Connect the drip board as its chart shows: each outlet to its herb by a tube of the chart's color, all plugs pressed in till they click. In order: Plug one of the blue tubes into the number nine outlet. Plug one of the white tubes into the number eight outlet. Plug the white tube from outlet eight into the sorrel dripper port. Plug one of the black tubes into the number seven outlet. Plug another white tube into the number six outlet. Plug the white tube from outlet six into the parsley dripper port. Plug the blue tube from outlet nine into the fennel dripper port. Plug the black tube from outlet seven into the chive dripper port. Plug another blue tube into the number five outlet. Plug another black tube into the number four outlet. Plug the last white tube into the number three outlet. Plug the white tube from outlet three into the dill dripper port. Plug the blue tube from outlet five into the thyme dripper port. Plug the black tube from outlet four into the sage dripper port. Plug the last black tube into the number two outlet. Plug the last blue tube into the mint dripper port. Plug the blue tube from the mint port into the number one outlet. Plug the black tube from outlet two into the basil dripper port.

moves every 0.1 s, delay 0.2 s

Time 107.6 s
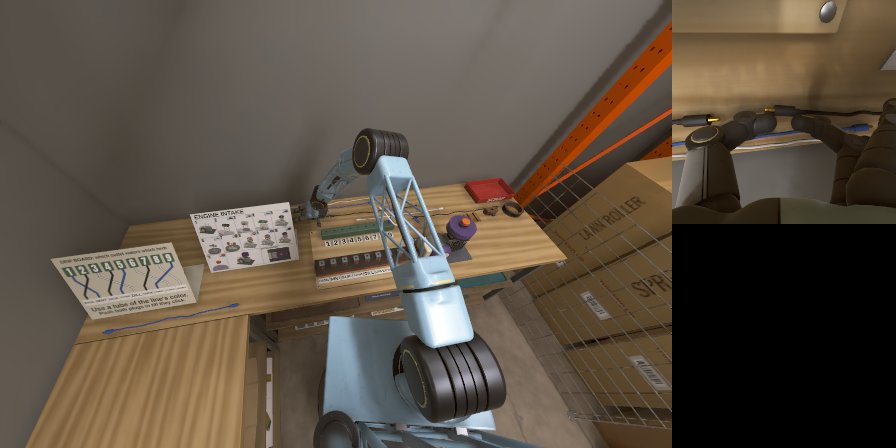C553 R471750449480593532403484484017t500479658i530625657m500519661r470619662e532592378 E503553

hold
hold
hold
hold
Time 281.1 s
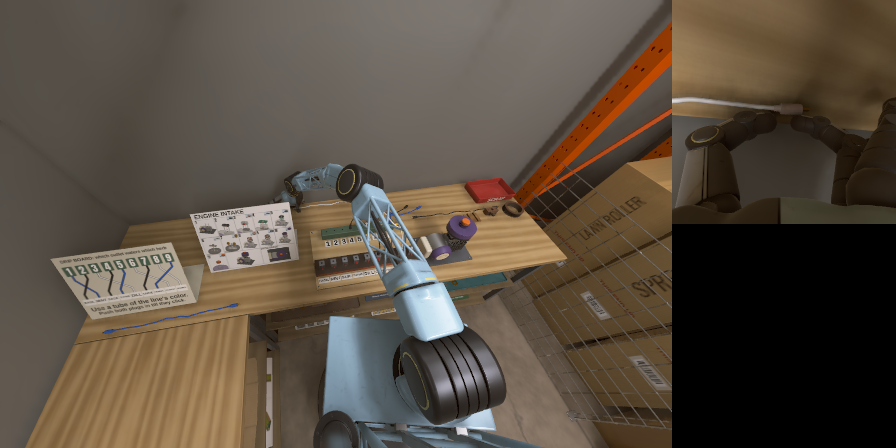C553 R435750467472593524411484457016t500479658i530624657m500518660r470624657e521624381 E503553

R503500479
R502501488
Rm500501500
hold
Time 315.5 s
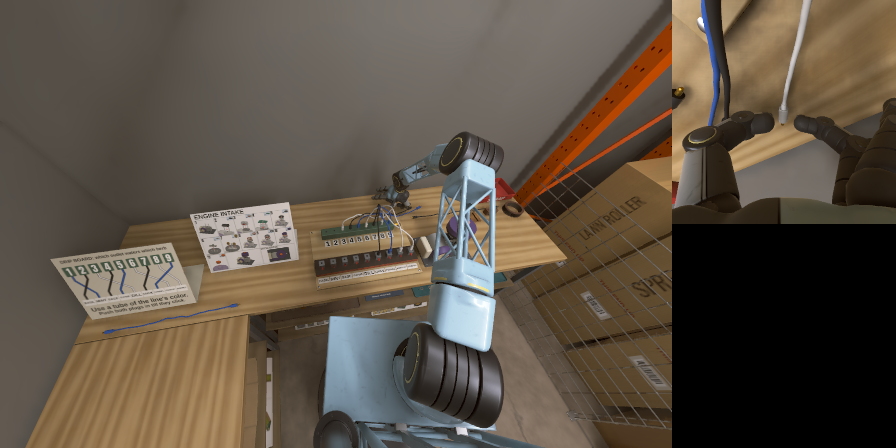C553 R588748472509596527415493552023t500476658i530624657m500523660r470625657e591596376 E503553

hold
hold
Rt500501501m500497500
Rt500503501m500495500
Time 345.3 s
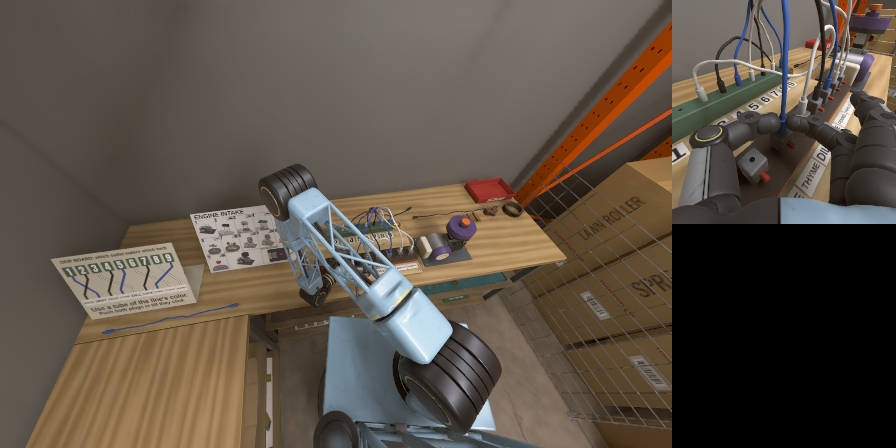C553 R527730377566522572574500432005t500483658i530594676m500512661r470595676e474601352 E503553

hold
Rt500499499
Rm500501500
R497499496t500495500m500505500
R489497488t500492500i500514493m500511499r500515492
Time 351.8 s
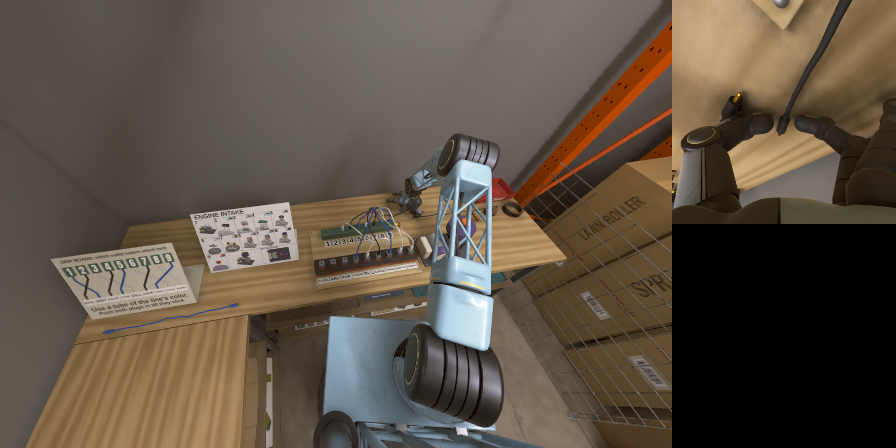C553 R608752466515596524428494569025t500475656i530624657m500523660r470624657e590595377 E503553

Rt500503501m500495500
Rm500495500
Rt500503501m500495500
Rm500495500
Rt500503501m500495500
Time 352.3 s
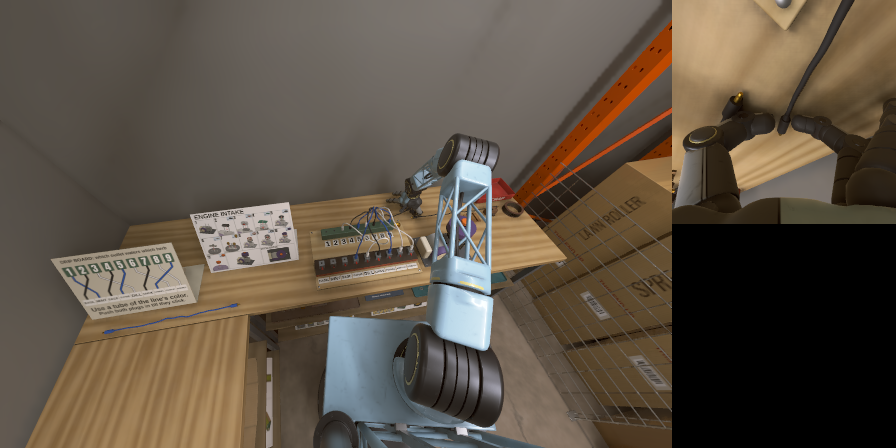C553 R608752465515596524428494569018t500477656i530624657m500519660r470624657e590595377 E503553

Rm500495500
Rt500503501m500495500
Rt500503501m500495500
Rt500501500i500499501m500495497r500499501
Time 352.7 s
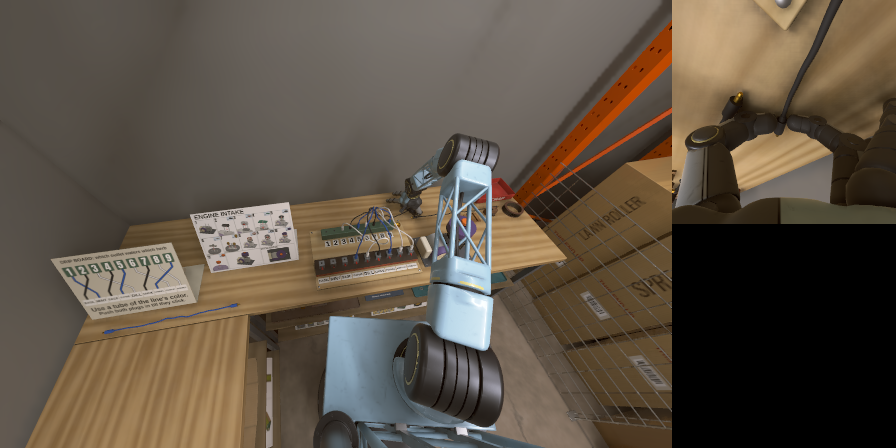C553 R608752465515596524428494569010t500480657i530624657m500513660r470624657e590595377 E503553

Rt500507496i500495505m500487491r500494505
Rt500513493i500493506m500479485r500493506
Rt500514492i500493506m500478485r500492506
Rt500515492i500492506m500477486r500492506
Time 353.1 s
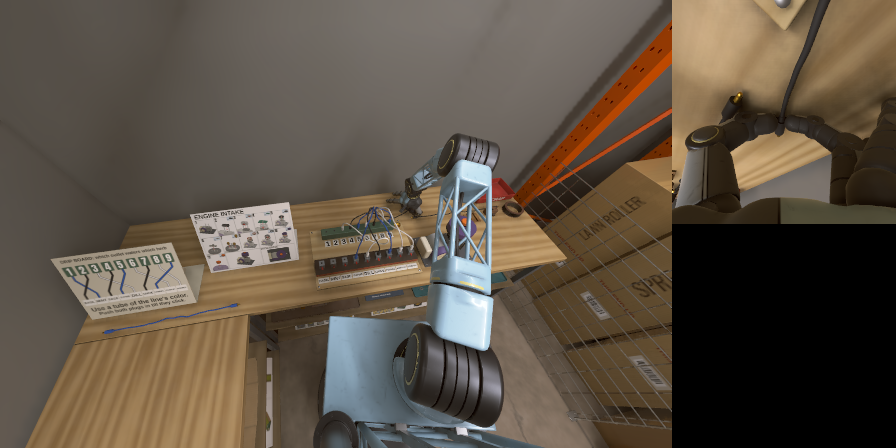C553 R608752465515596524428494569007t500480656i530622659m500511659r470621660e590595377 E503553

Rt500516492i500492506r500492506
Rr500492505
Ri500492506r500492505
Rr500492505
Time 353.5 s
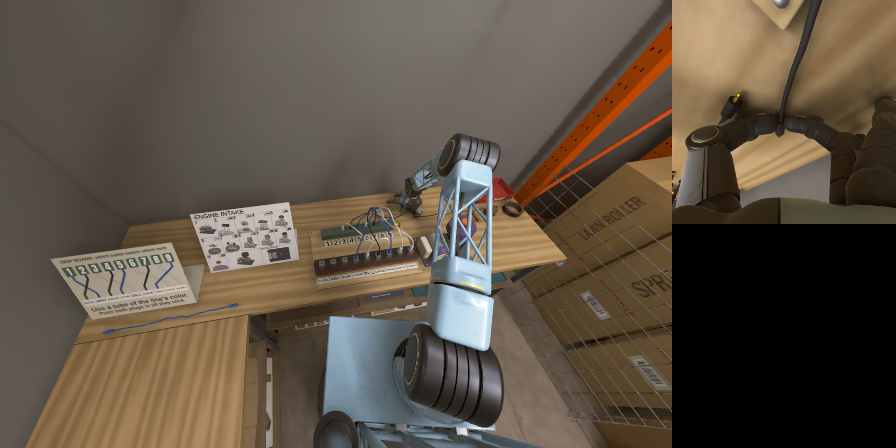C553 R608752466514596524428493569006t500481657i530618663m500510659r470612667e591595376 E503553

Ri500492506r500492505
Rr500492504
Rr500493504
R500503500i500492506r500494503
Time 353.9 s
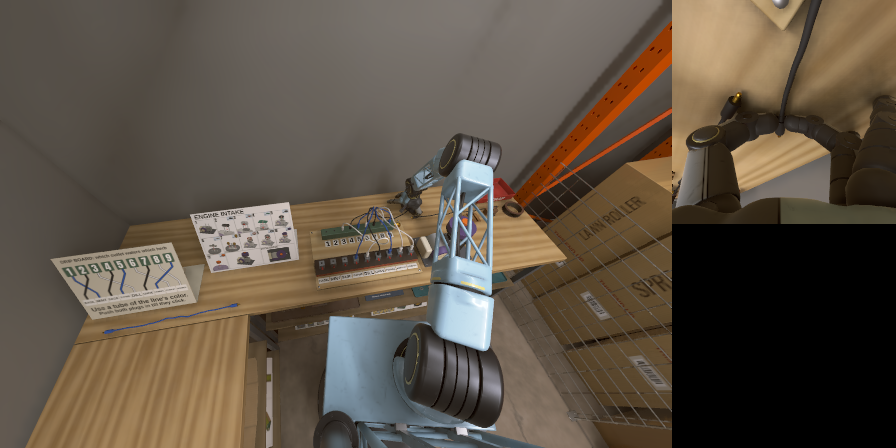C553 R608752466514596525428493569006t500481657i530617664m500510659r470602673e591595376 E503553

R500502500
R501500499
R501496499
R501490499
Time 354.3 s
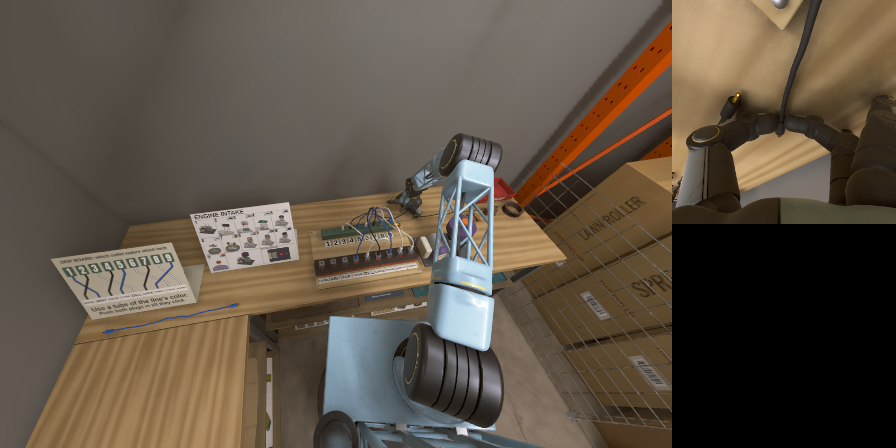C553 R608752466513596525428492569006t500481657i530616665m500510659r470596676e592595376 E503553

R500484500
R499479500t500513492i500496502m500481489r500498501
R500481499t500509495i500496502m500487493r500495502
R501490500t500507496i500497502m500490495r500496501
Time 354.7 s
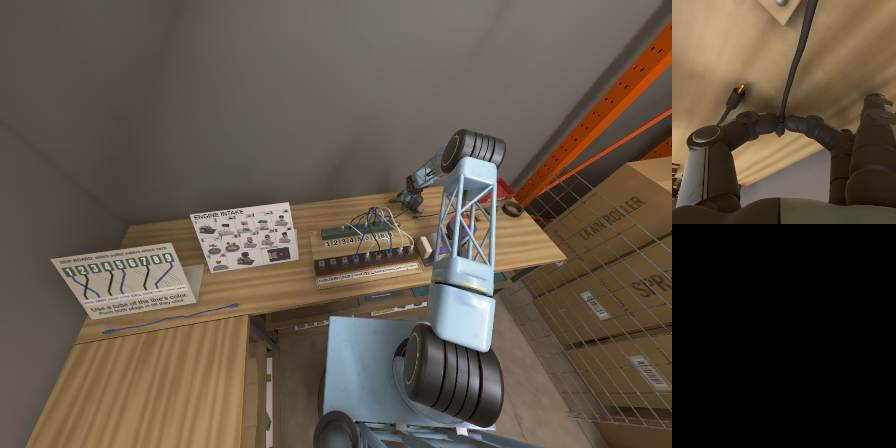C553 R608747465514596524428493569006t500481657i530609670m500510659r470595676e591592375 E503553

Ri500494503r500499500
Ri500496502r500502499
R500499500i500499501
Ri500498501r500502499
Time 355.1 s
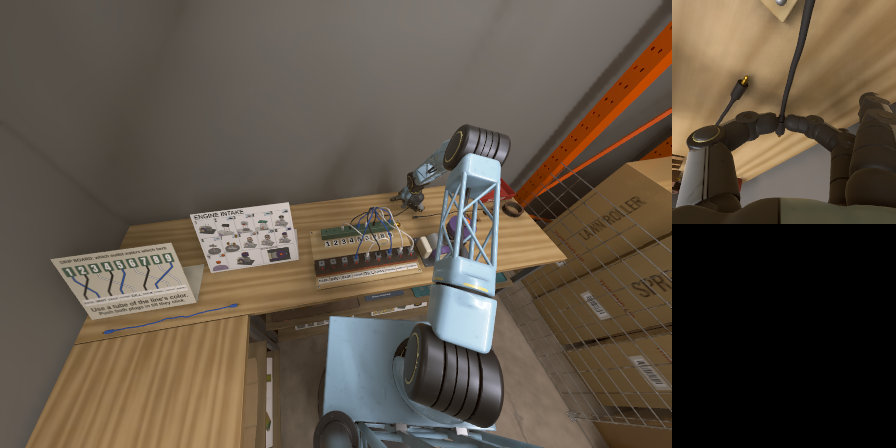C553 R608743465515596524428494569006t500481657i530601674m500511660r470592677e591588374 E503553

R498494499i500499500m500490495
R494483498i500502499
R488468496i500499500
R481456495i500499500
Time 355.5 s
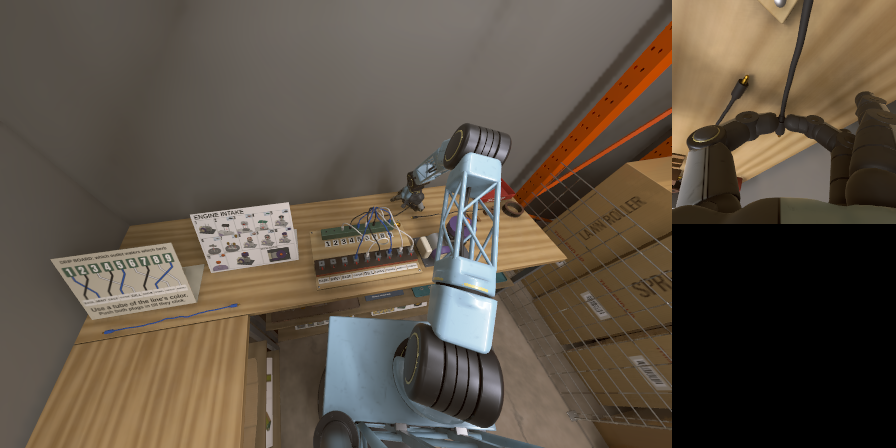C553 R607741465515596524428493569006t500481657i530601674m500511660r470594676e591587373 E503553

R474448497t500508495i500501499m500489494r500501500
R469444498t500510494i500498500m500487492
R467443499t500511493i500497501m500484491
R465443500t500513492i500496502m500482489
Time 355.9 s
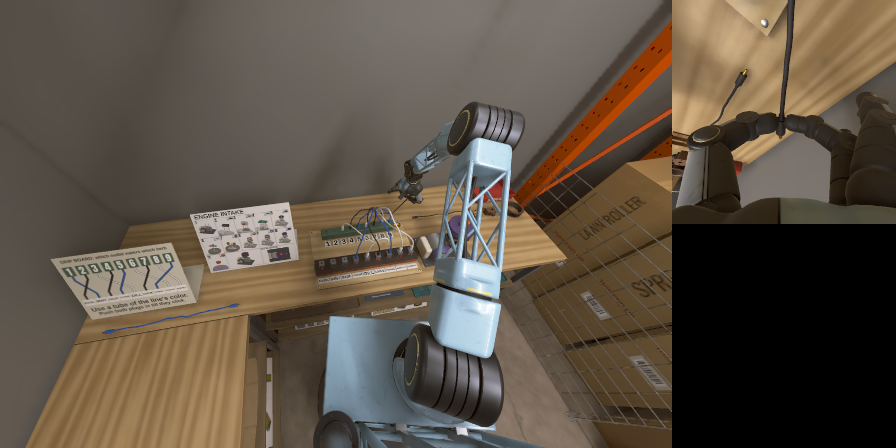C553 R598722464515596525428493569006t500481657i530602673m500511660r470595676e586572369 E503553

R465443499t500514491i500496502m500479487
R465443498t500516490m500477485
R462445495t500515490i500497501
R459448492t500517490m500475485
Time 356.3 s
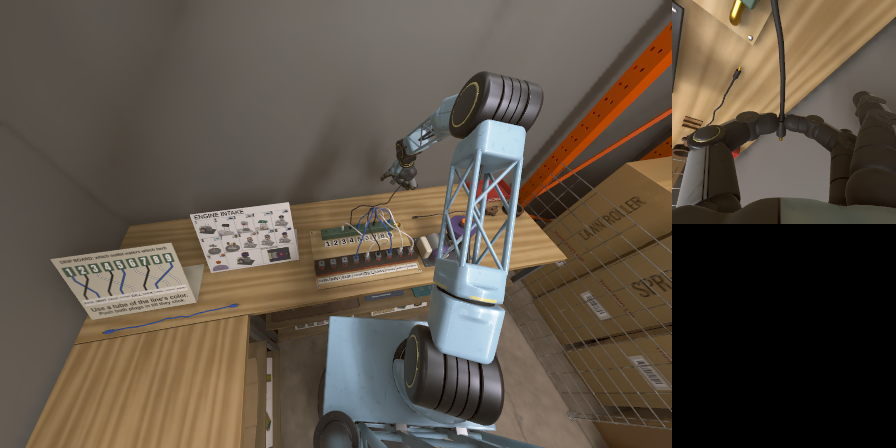C553 R584697463515596525428493569005t500482657i530597676m500510660r470595676e578555360 E503553

R456454485
R453461477
R451469470500494497500
R450478465501484491500
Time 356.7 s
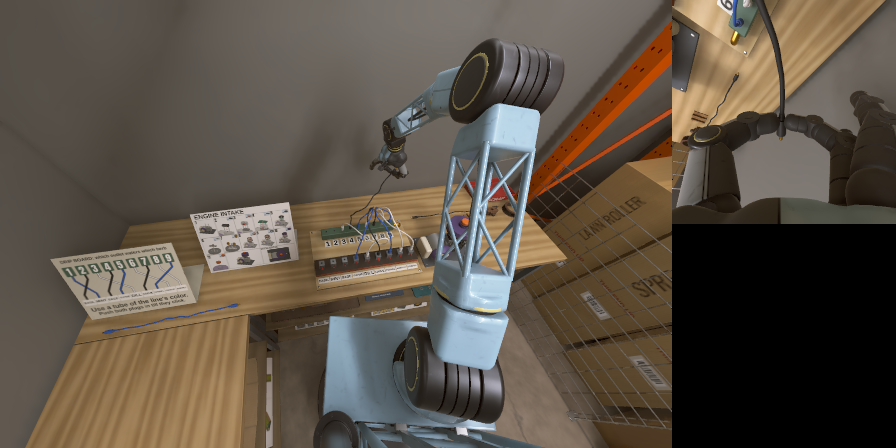C553 R566675458515596525428493569005t500482658i530595676m500510661r470595676e569541350 E503553

R452487461501476486500
R456494461500472483500t500515490i500499500m500477485r500499500
R462498464500470481500t500517489m500475483
R465500466499471480500
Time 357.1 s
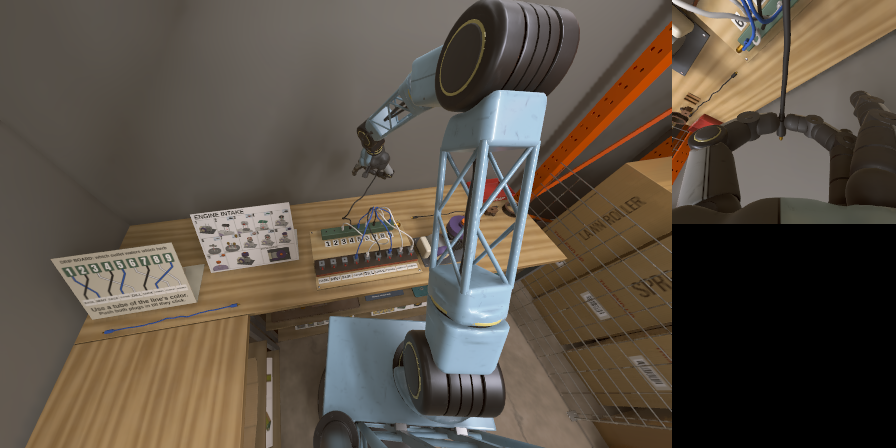C553 R545667443521592532412504547005t500482658i530595676m500510661r470595676e556528337 E503553

R467501468498472479500i500501500
R469502469497472477500r500501500
R471503470496473477500e467498486
R473504470496474476500e469500489
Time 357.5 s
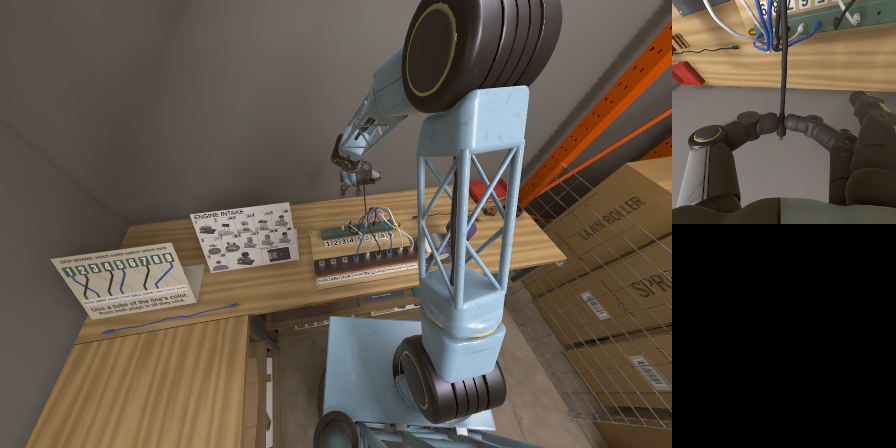C553 R530667428532585543406533505005t500482658i530594676m500510661r470594676e541522327 E503553

R474506470495475475500
R477509471494476474500
R479512471494477474500
R480513470493478473500
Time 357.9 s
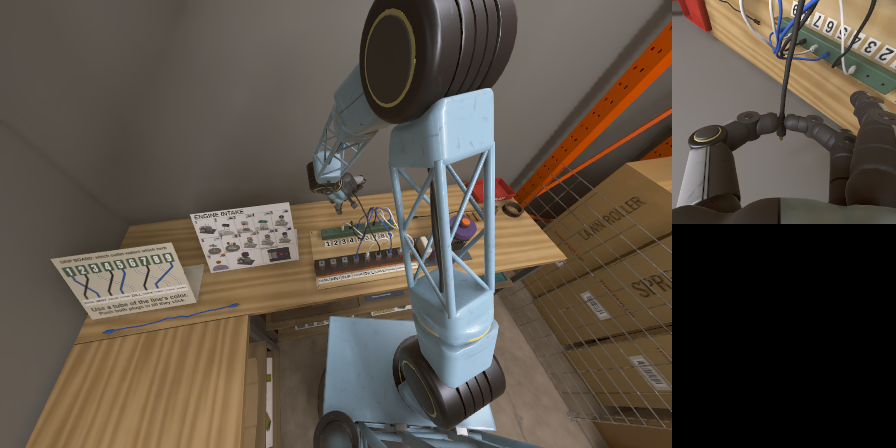C553 R519668415542574552430563467005t500482658i530595676m500510661r470595676e528522322 E503553

R482516469492479472500
R484518470491480472500
R486521470491481471500
R489523469491483470500
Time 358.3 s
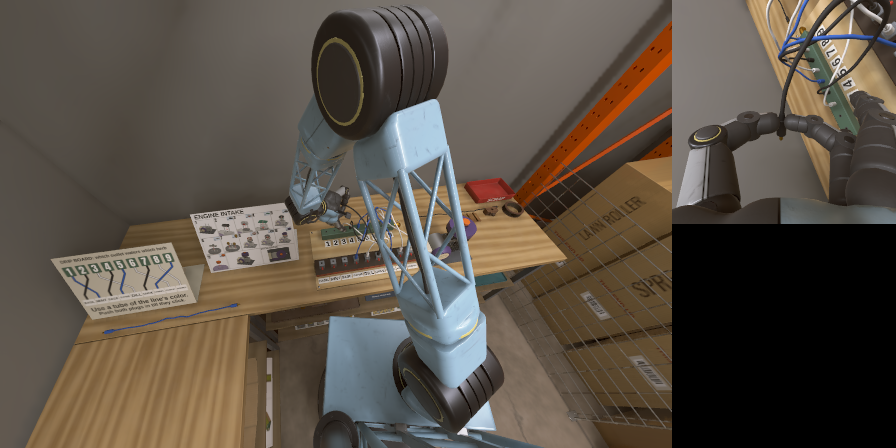C553 R511674402551561561476578442005t500482658i530595676m500510661r470595676e515527323 E503553

R491526470490484470500
R493529470489485470500
R496531470488487469500
R497534469488488469500
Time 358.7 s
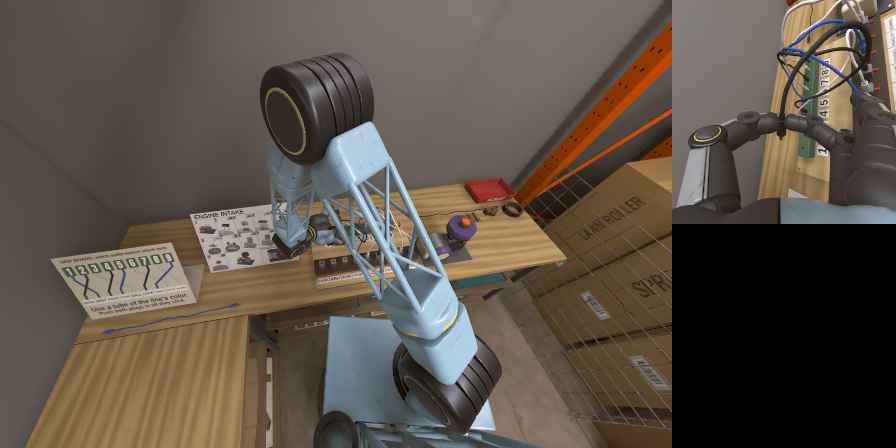C553 R506684389558546567527567431005t500482658i530595676m500510661r470595676e497538327 E503553

R498536469488490470500
R500536469489491472500
R501537472490493474500e454556494
R504541479491495478500e452558484
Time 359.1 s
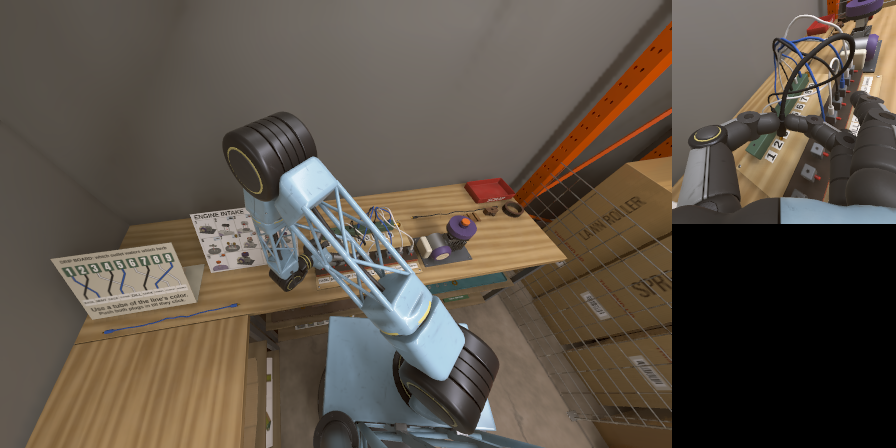C553 R505699376563531571563532430005t500482658i530595676m500510661r470595676e477559330 E503553

R506543487492496482500e461558487
R511538499495498489500
R517529512498500496500
R518516517
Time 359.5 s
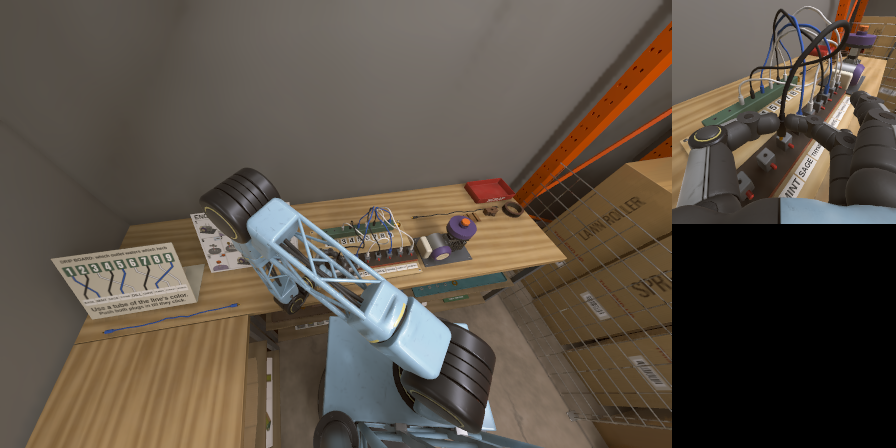C553 R508716368565519573574501433005t500482658i530595676m500510661r470595676e458584326 E503553

R514506515
R509501509
R504500504t500514491i500499500m500478486r500499500
Rt500511493i500496502m500483490r500496501
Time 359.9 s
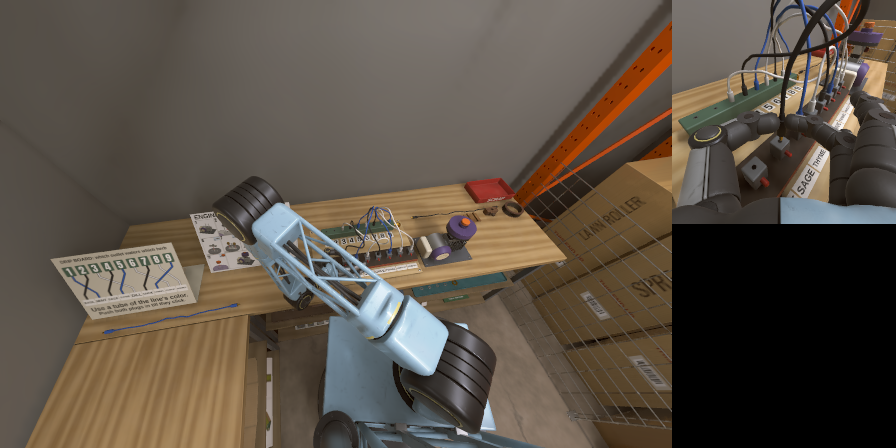C553 R514722374566518573574500433005t500482658i530595676m500510661r470595676e457594330 E503553

Rt500508495m500488494
Ri500499501r500499500
Ri500501499r500502500
hold
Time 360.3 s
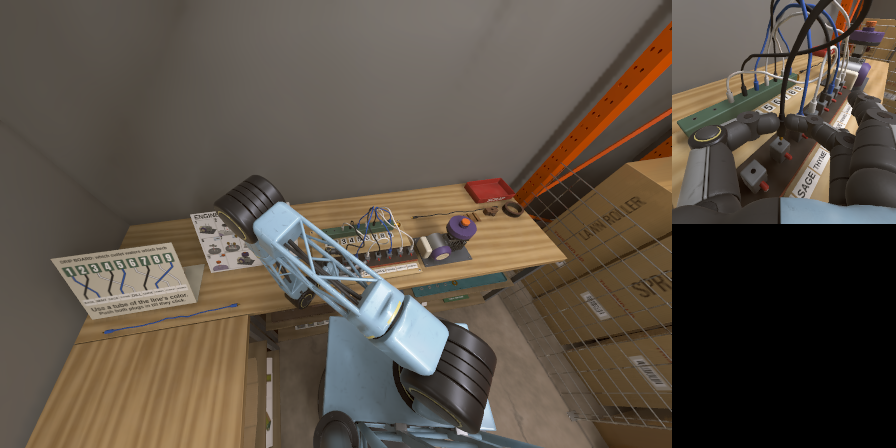C553 R515722375566519573574500433005t500482658i530592678m500510661r470591677e458594331 E503553

R500504500503500498500
R499509501506500495500
R498509501505500495500i500502500m500488493r500501499
R500507501
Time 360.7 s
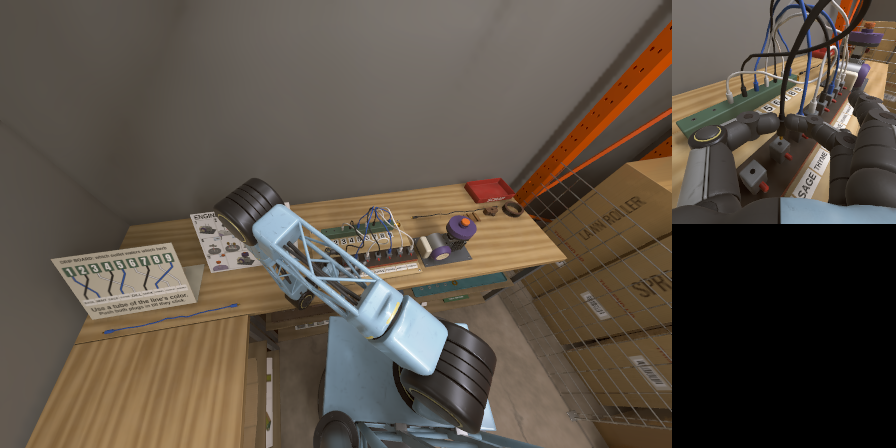C553 R514723375566515573574500433005t500482658i530593677m500510661r470594677e457596331 E503553

R502504500i500501500
R501503500
R500503500
R501504501
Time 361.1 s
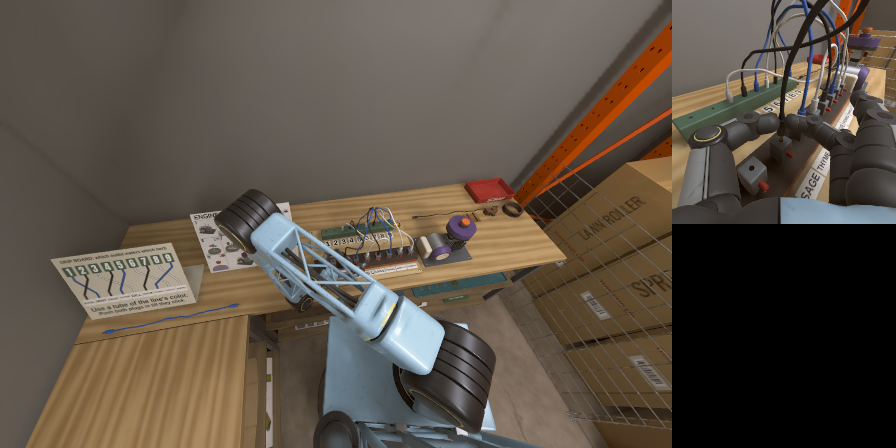C553 R514726375567511574574500433005t500482658i530594677m500510661r470594676e454603330 E503553

hold
Rt500510494m500486492
Rt500512493m500483490
Rt500513492m500481488
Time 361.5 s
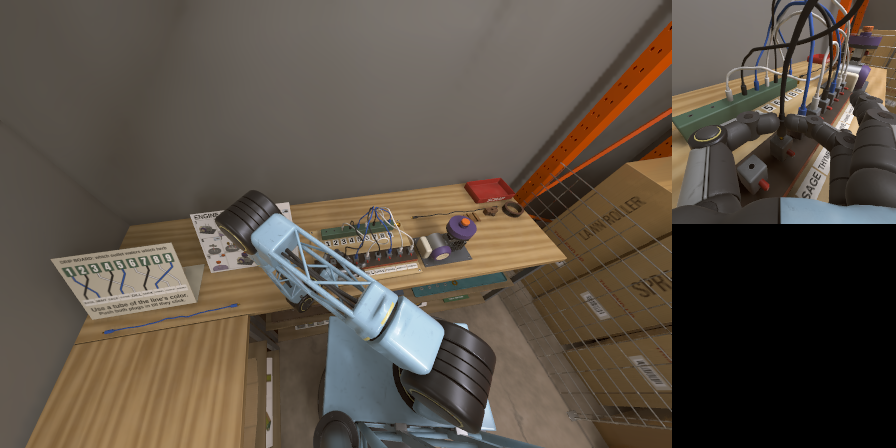C553 R514727375567511574574500433005t500482658i530594677m500510661r470595676e454604330 E503553

Rt500515490m500477485
R499501499t500517489m500475483
R498501497
R498502498
R499505499
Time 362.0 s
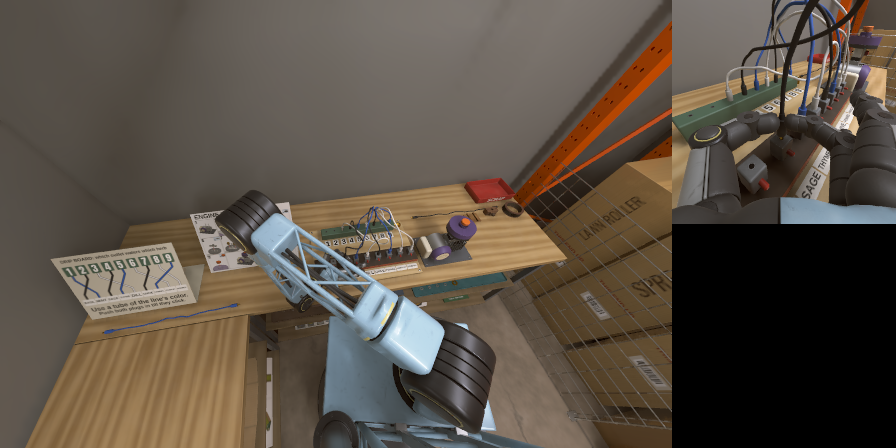C553 R514727375567511574574500433005t500482658i530594677m500510661r470595676e454604330 E503553

R500507499
R500508499500499500500
R500509499
R500509499
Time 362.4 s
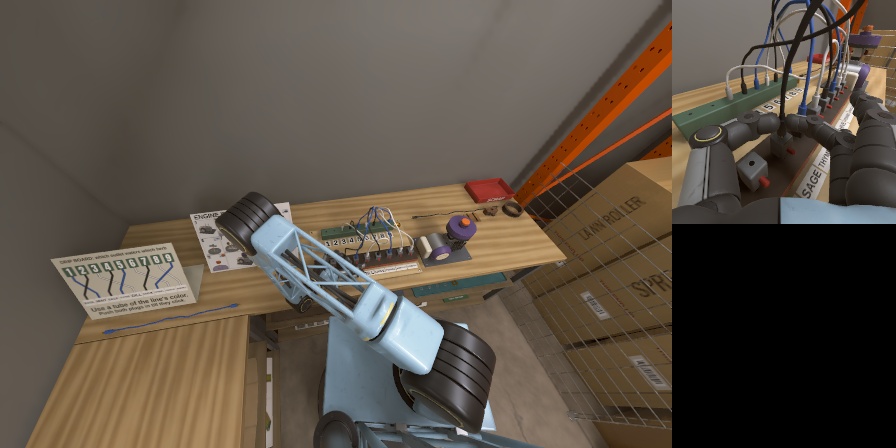C553 R514728375567510574574500433005t500483658i530594677m500511661r470595676e454606330 E503553

R500506500
Rt500516490m500474480
R500505500
R500503500
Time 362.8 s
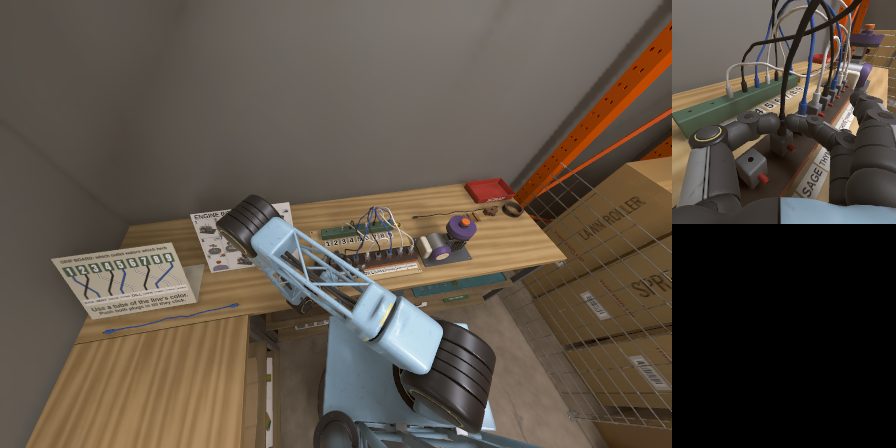C553 R514730375566510574575501433005t500483658i530594677m500511661r470595676e453608330 E503553

hold
hold
R500501500t500510494m500483489
R500500500t500502499m500497498
Rt500499500m500501500
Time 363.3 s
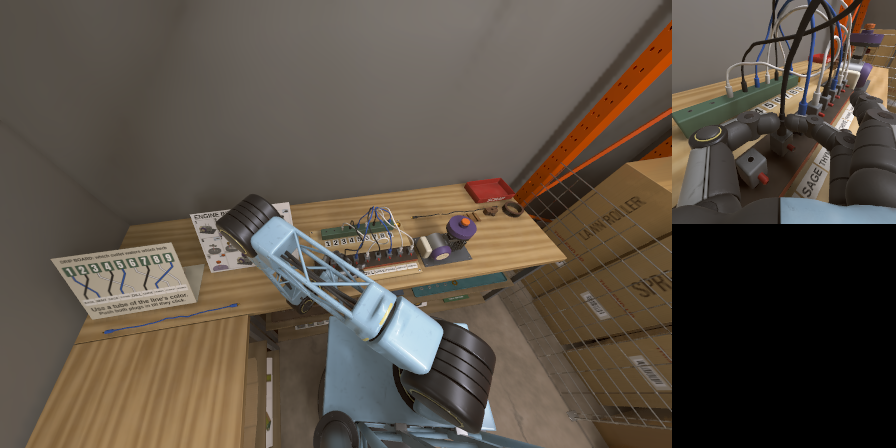C553 R514729375566510574575500433005t500483658i530594677m500511661r470595676e454607330 E503553

R500500501
R501500501t500499500
R500499500t500498500m500501500
R492498493t500495500m500504500
R481496486t500491500i500514493m500510499r500514493
R465495483t500491500i500517491m500512499r500517491
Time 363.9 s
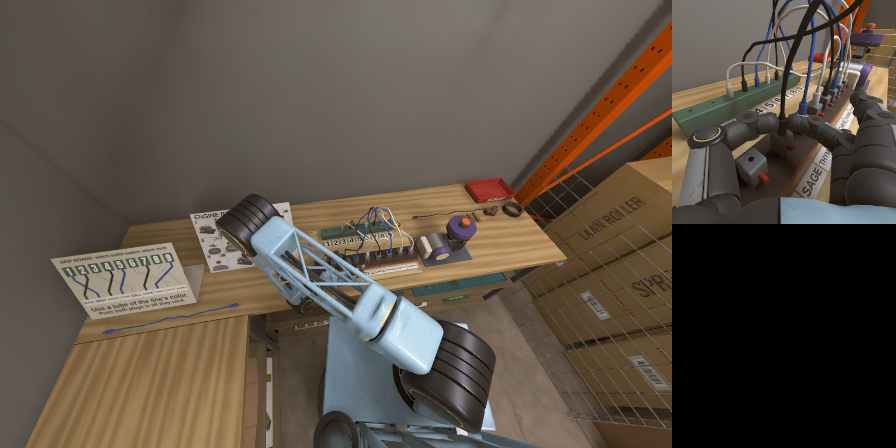C553 R514729375566511574575500433008t500481658i530594677m500513661r470595676e454607330 E503553

R452493485t500495500i500517490m500508499r500517490
R442491487t500499500i500514490r500516489
R439486489500501500500t500501500i500512491r500513490
R449470491499503502500i500511491r500510492
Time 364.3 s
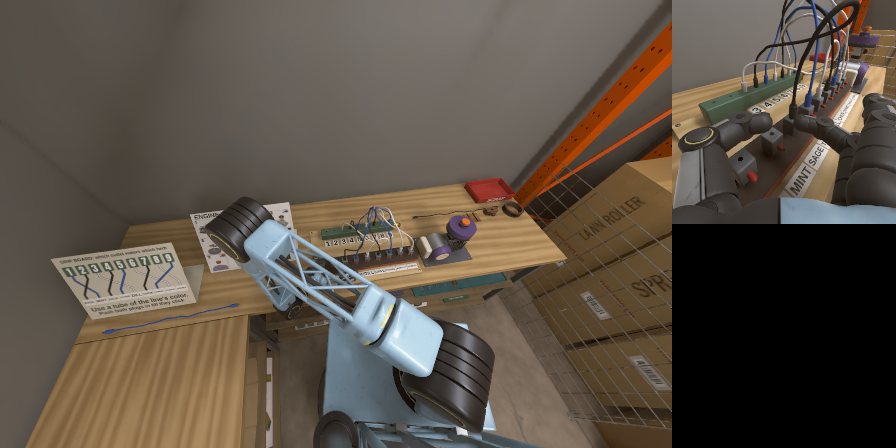C553 R500727368566511574575500433027t500473658i530610669m500523660r470610668e450603324 E503553

R464453494498505503500m500499500
R481444498496506504500
R493444500495507505500
R500445503496509506500
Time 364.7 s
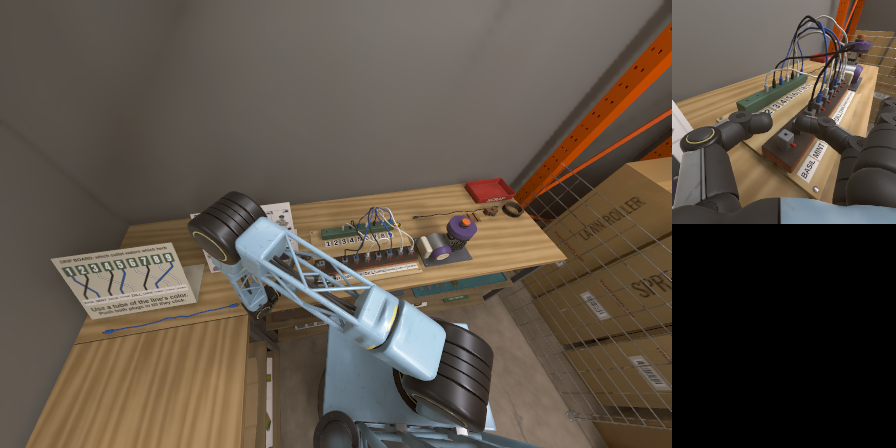C553 R476711364570515570571500429027t500474658i530624658m500524660r470624658e454584318 E503553

R506446505495511506500
R511446508494511506500
R522448515494513506500
R534452522493515507500
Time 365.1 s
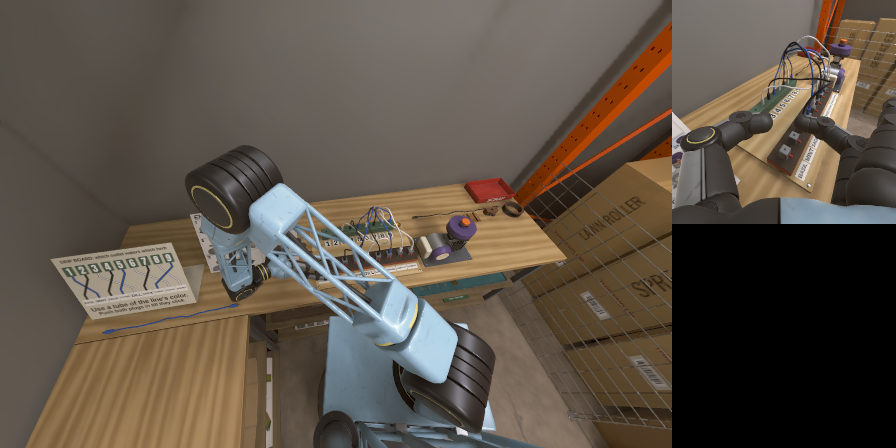C553 R476690365576525560562500422026t500474658i530624657m500523660r470624657e465564320 E503553

R545463530492516508500
R553474534492517509500
R557485537492518509500
R558493538492516510500
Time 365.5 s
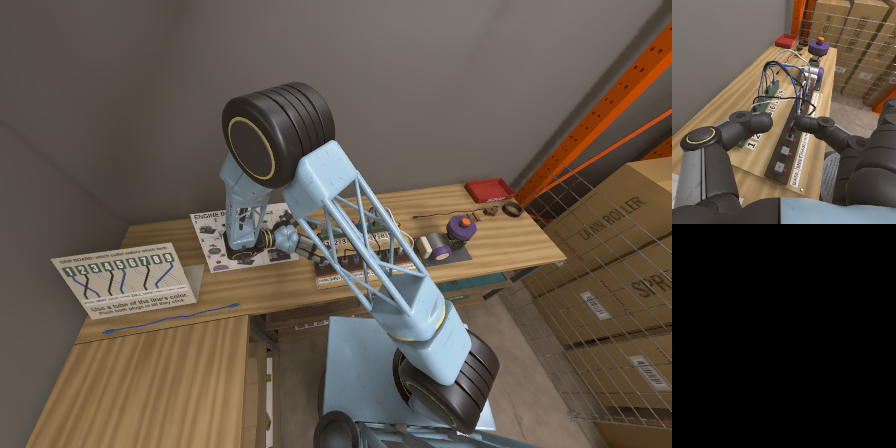C553 R490671373582540540545497411026t500474658i530624657m500523660r470624657e488543324 E503553

R559497537496508514500
R560498535501499518500
R560497532505493520500
R558497532506491521500
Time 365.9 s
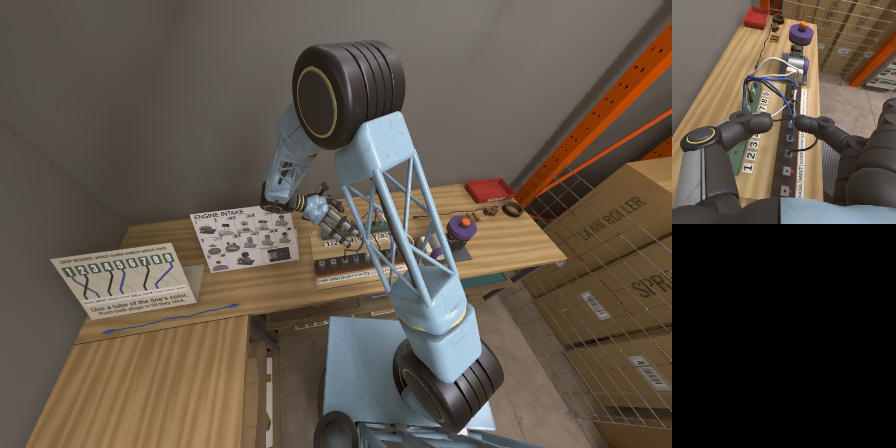C553 R515667389581556518527493404026t500474658i530624657m500523660r470624657e511534330 E503553

R555498531506491522500
R554498529506491521500
R550498527506491519500
R544498525505492518500e533488484
